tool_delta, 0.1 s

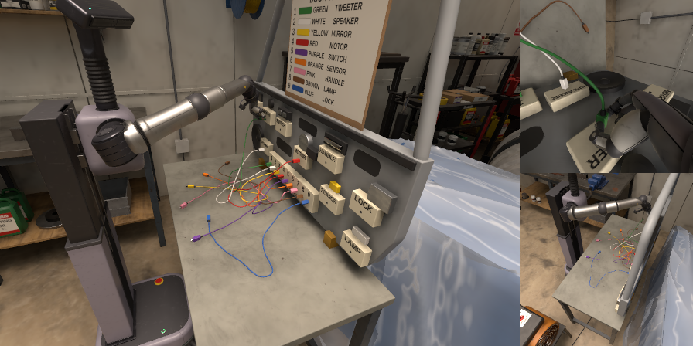R 30 373 1217, 73 69 -3, -36 42 84, 4, tips 18 27 90, 16 49 92, 6 38 52, -8 35 47. Base. Camera 673, 1 48 88, 100 -3 0

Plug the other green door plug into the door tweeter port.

R496496508501500500496t498522486i505479484m500500500r500501500 B500500500
